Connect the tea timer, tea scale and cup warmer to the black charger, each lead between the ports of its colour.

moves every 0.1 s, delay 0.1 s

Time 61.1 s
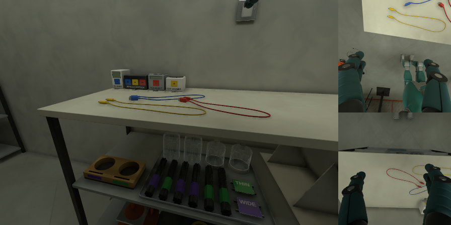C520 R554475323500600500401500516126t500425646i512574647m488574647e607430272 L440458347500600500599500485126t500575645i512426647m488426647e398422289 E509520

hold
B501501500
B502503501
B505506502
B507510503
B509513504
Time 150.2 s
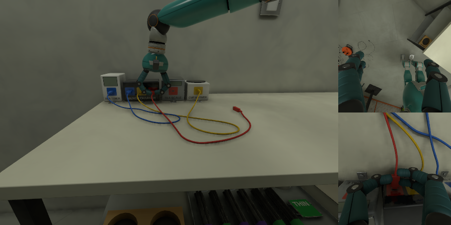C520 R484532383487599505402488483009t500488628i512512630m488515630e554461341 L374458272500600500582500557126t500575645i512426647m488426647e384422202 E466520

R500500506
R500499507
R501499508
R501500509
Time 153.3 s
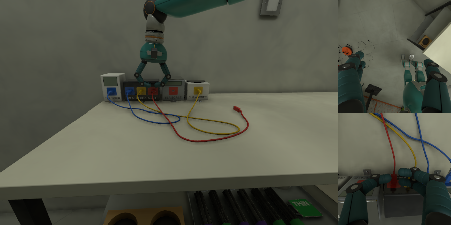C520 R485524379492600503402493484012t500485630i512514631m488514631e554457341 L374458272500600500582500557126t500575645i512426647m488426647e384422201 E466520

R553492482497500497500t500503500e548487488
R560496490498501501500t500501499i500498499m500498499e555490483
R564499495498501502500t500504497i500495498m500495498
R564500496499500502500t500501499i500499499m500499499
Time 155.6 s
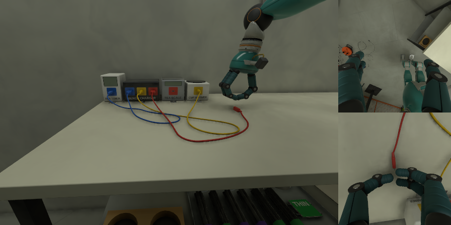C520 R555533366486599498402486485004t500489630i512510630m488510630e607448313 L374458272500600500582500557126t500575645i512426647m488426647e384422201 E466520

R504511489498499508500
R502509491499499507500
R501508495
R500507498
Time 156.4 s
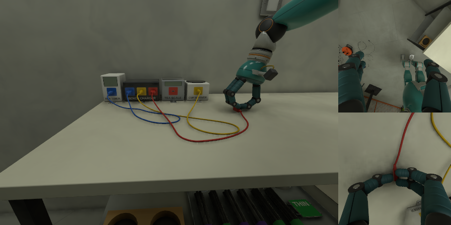C520 R555538362474597496405474484003t500489630i512509630m488509630e609447310 L374458272500600500582500557126t500575645i512426647m488426647e384422202 E466520

R495502499i500501502m500501502
R495502499
R496502500500500499500m500501502
R496502500501500497500
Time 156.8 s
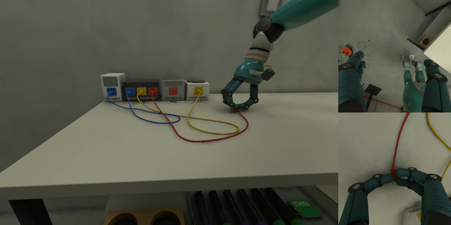C520 R553539361474597496405474484004t500489629i512510631m488510631e609448311 L374458272500600500582500557126t500575645i512426647m488426647e384422202 E466520

R495503499503500495500
R495503498505500493500
R495503496508501491500i500499499m500499499
R495503494511502491500
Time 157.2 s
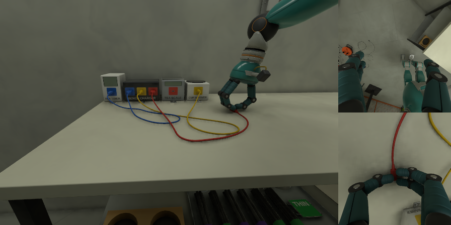C520 R551539361483598502403483483003t500490628i512510631m488510632e608448312 L374458272500600500582500557126t500575645i512426647m488426647e384422202 E466520

R496503494512504494500
R499503494512508497500t500498503
R501503496507513498500
R502503498501515498500
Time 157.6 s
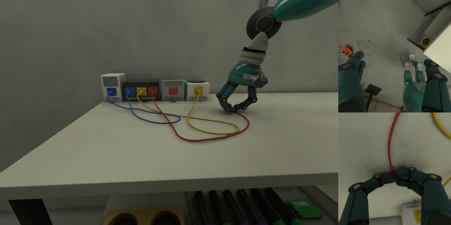C520 R551539359491598520401493490002t500491628i512510631m488510631e609447310 L374458272500600500582500557126t500575645i512426647m488426647e384422202 E466520

R503503499495514499500t500497504
R505503500491512500500t500496504
R506503500487507502500
R505502501485500505500t500491504i500503500m500504500
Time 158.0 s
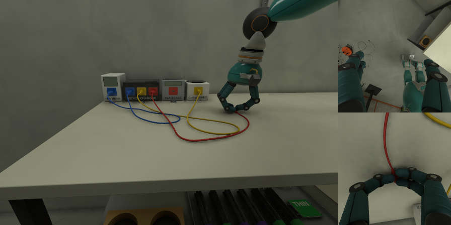C520 R552539359495599512401494510002t500491628i512510631m488510631e608447311 L374458272500600500582500557126t500575645i512426647m488426647e384422202 E466520

R506502502489492505500t500490504i500504500
R506503502494487505500t500490504
R504503501497484504500t500496501m500503500
R501502501499484502500t500502498m500503501
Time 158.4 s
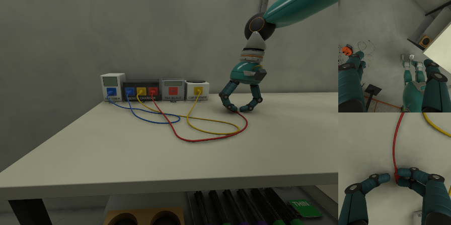C520 R554539359487599497401487498015t500482632i512514631m488512629e607448312 L374458272500600500582500557126t500575645i512426647m488426647e384422202 E466520

R498503500500488501500t500504498i500499500m500503502
R495503500501492500500
R494503499502495499500t500502499m500503504
R493504499502498498500m500504504
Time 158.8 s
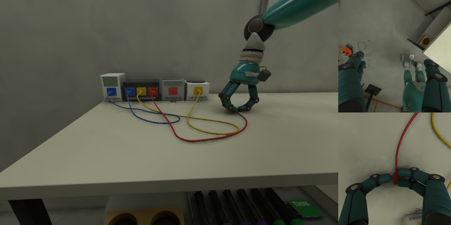C520 R553540359487599496403486481011t500485630i512514631m488512628e607448313 L374458272500600500582500557126t500575645i512426647m488426647e384422202 E466520

R493504499502502495500m500505505
R494505498502504492500m500506506
R496505499501502492500m500504504
R497502499501500493500m500499500
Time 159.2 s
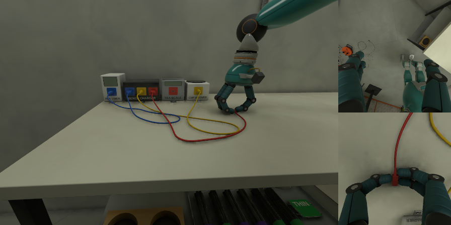C520 R550541359495600500401495484011t500486629i512513631m488514631e605449315 L374458272500600500582500557126t500575645i512426647m488426647e384422201 E466520

R498502500
hold
Ri500501500
Ri500496500m500496500
Ri500495500m500495500
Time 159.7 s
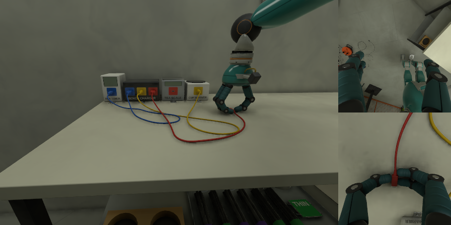C520 R550541359499600500401499483010t500486629i512513630m488513631e604450317 L374458272500600500582500557126t500575645i512426647m488426647e384422202 E466520

hold
Rt500503499i500499499m500499499
Rt500509495i500494496m500494496
Rt500515492i500490494m500490494
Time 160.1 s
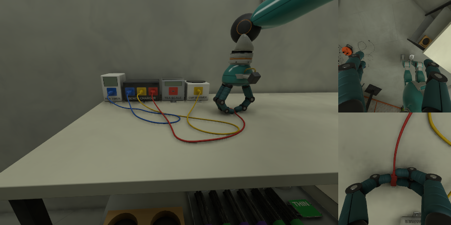C520 R550541359499600500401499483008t500485629i512510630m488511630e604450317 L374458272500600500582500557126t500575645i512426647m488426647e384422202 E466520

Rt500516490i500488493m500488493
R500498500t500514491
R500495500
R500491500t500514492
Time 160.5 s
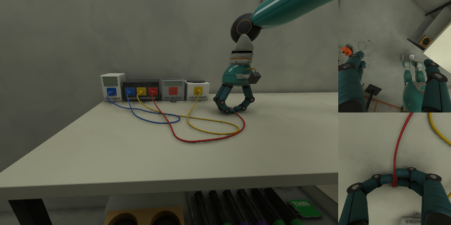C520 R550541358500600500401500483005t500488628i512509630m488511630e604450317 L374458272500600500582500557126t500575645i512426647m488426647e384422201 E466520

R500489500m500487493
R500486500
R500485500
R500487500
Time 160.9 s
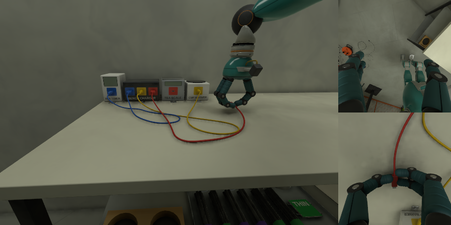C520 R550535358500600500401500483005t500489628i512509630m488511630e605449316 L374458272500600500582500557126t500575645i512426647m488426647e384422201 E466520

R500490500
hold
R500499500
hold
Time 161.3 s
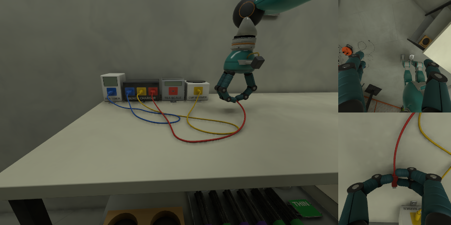C520 R550532358500600500401500483005t500489628i512509630m488511630e605448314 L374458272500600500582500557126t500575645i512426647m488426647e384422201 E466520

hold
R496493501
R489486503
R478481505500501502500
R467480506500501503500
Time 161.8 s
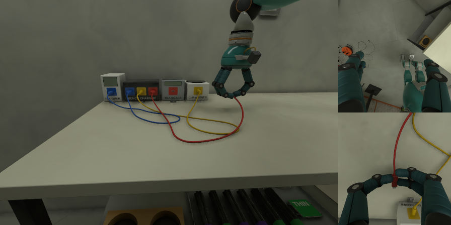C520 R547528359499600500401499484005t500489628i512509630m488511630e605448315 L374458272500600500582500557126t500575645i512426647m488426647e384422202 E466520

R456486508500501503500
R448494510500501504500
R445501512500502505500
R446505512500502505500
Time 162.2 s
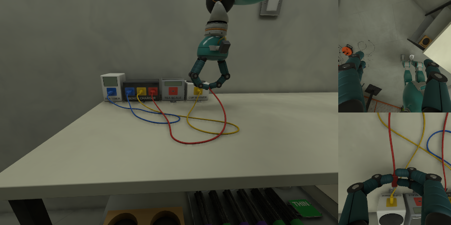C520 R527523363494600500401494486005t500489628i512509630m488511630e596451324 L374458272500600500582500557126t500575645i512426647m488426647e384422201 E466520

R448509514501501504500
R454512518501501504500e464512520
R471515522e472510514
R488517525e481510509
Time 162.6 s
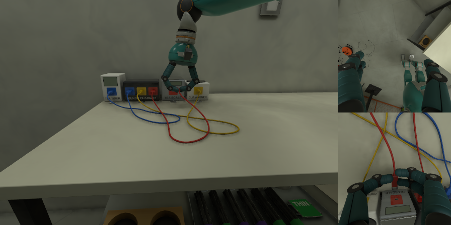C520 R506527370488599500402488487005t500489628i512509630m488511630e580457335 L374458272500600500582500557126t500575645i512426647m488426647e384422202 E466520

R497513522501500501500e489507505
R500507515
R500502508
hold
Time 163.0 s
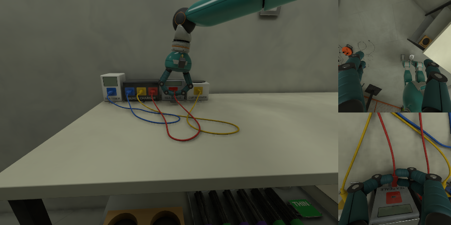C520 R504532378487599501402487488005t500489628i512509630m488511630e574460338 L374458272500600500582500557126t500575645i512426647m488426647e384422201 E466520

hold
hold
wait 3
R501500503500500499500
R501500507499500499500
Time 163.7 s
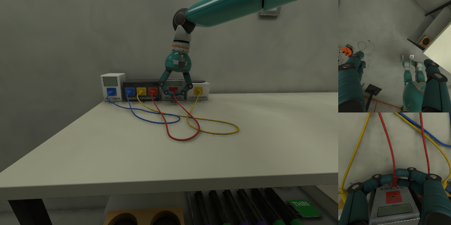C520 R504532378487599501402487488005t500489628i512509630m488511630e573460338 L374458272500600500582500557126t500575645i512426647m488426647e384422201 E466520

R500499509499500498500
R501499510499500498500
R500500509
R500500507
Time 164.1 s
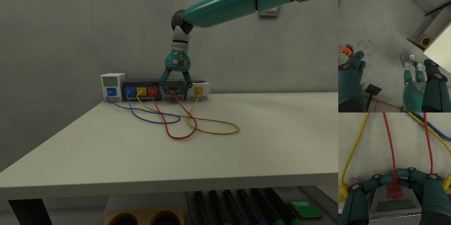C520 R504532382489599499401489488005t500489628i512509630m488511630e570461339 L374458272500600500582500557126t500575645i512426647m488426647e384422201 E466520

hold
R500500501
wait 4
R500500501
R500500503
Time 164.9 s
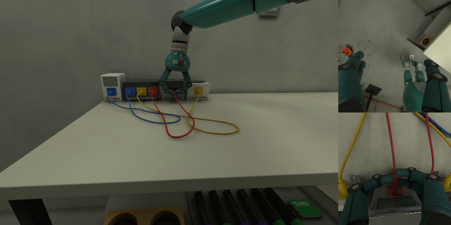C520 R504532384489599500401489488005t500489628i512509630m488511630e569462339 L374458272500600500582500557126t500575645i512426647m488426647e384422201 E466520

R500500504
R500500504
R500500505
R500500506
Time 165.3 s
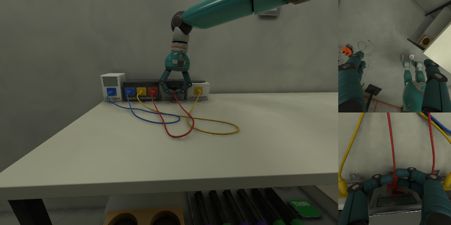C520 R504532385489599499401489488005t500489628i512509630m488511630e568462339 L374458272500600500582500557126t500575645i512426647m488426647e384422202 E466520

R500499507
R500499509
R501500510
R501500510
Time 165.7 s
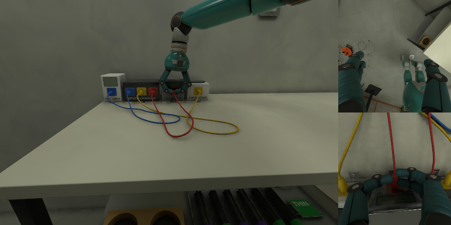C520 R504532386490599499401490487005t500489628i512509630m488511631e567463340 L374458272500600500582500557126t500575645i512426647m488426647e384422202 E466520

hold
hold
R501500504
R501500502
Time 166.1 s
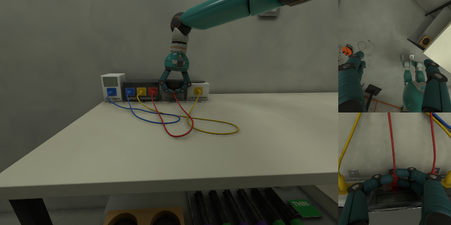C520 R504532387490599499401490487005t500489628i512509630m488511631e566463340 L374458272500600500582500557126t500575645i512426647m488426647e384422202 E466520

R501500500
R500500499
hold
hold
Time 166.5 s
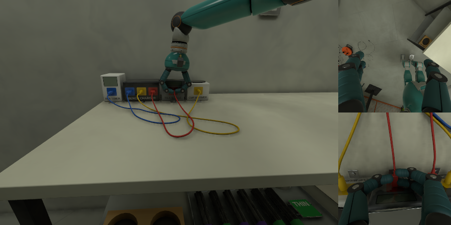C520 R504532386489599500401490487005t500489628i512509630m488511631e567463340 L374458272500600500582500557126t500575645i512426647m488426647e384422201 E466520

hold
Rt500512492i500490494m500487493
R500500501t500505496i500496497m500494496
Rt500497500i500504500m500501499
Rt500495502i500506501m500504500
Rt500495502i500507501m500504500
Rt500496502m500504500
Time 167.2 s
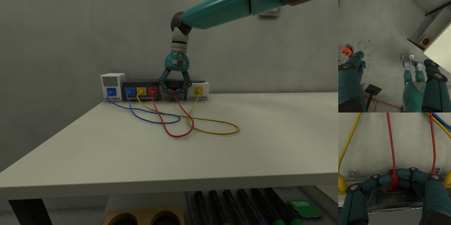C520 R504532387489599500401489487011t500485629i512513630m488514631e567463340 L374458272500600500582500557126t500575645i512426647m488426647e384422201 E466520

Rt500498500i500502500m500502500
Rm500500499
R500499500m500499500
R500493498t500501500
R500485495500500499500
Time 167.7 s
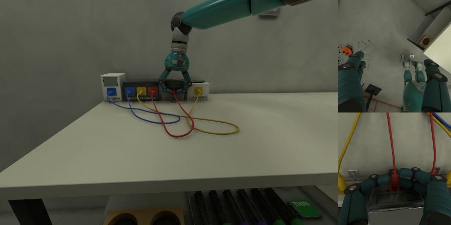C520 R504532387489599500401489488016t500483629i512516630m488516630e567463340 L374458272500600500582500557126t500575645i512426647m488426647e384422201 E466520

R501477486500501498500
R501472477500502498500
R501468467500502497500
R501466459499503496500e514480492
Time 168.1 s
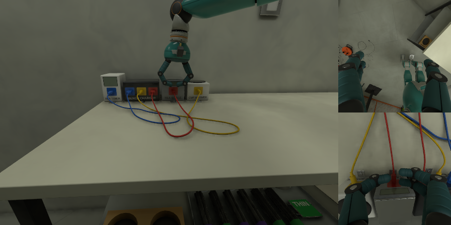C520 R504523381491600500401492489015t500484629i512516630m488516631e571458338 L374458272500600500582500557126t500575645i512426647m488426647e384422201 E466520

R501468458499503496500e512480492
R501471461499503496500
R501475467499503497500
R501481473499502498500
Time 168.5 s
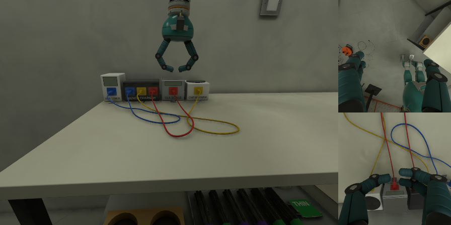C520 R505509364497600501400497493015t500484629i512516630m488515631e576450335 L374458272500600500582500557126t500575645i512426647m488426647e384422202 E466520

R500486481499501498500
R500491488
R500496494
hold
